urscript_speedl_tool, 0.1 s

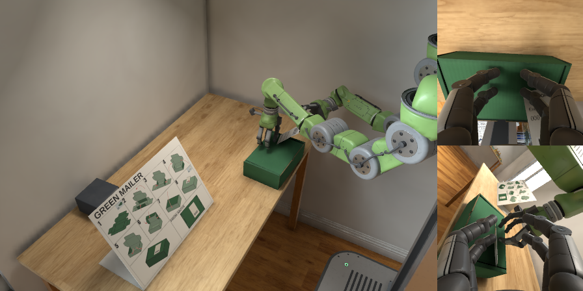R 325 856 1201, -79 13 -60, -41 -84 36, 39, tips 18 -28 146, 18 27 147, -18 28 147, -18 -32 145. L 194 937 1186, 0 100 0, 53 0 85, 31, tips 18 23 147, 18 -24 147, -18 -29 148, -18 26 148. Base. Camera 1042, -1 63 78, 100 1 0

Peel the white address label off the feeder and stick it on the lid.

speedl(in_tool([-0.003, 0.016, -0.017, 0.00, 0.00, 0.00]), a=5) # right
rq_move(175) # right
set_thumb([0.000, 0.000, 0.000]) # right
set_index([0.000, 0.000, 0.000]) # right
set_middle([0.000, 0.000, 0.000]) # right
set_ring([0.000, 0.011, 0.012]) # right
speedl(in_tool([-0.007, 0.001, -0.053, 0.00, 0.00, 0.00]), a=5) # left
rq_move(192) # left
set_thumb([0.000, 0.000, 0.000]) # left
set_index([0.000, 0.014, -0.011]) # left
set_middle([0.000, 0.010, -0.009]) # left
set_ring([0.000, 0.000, 0.000]) # left
set_base([0.000, 0.000, 0.00])
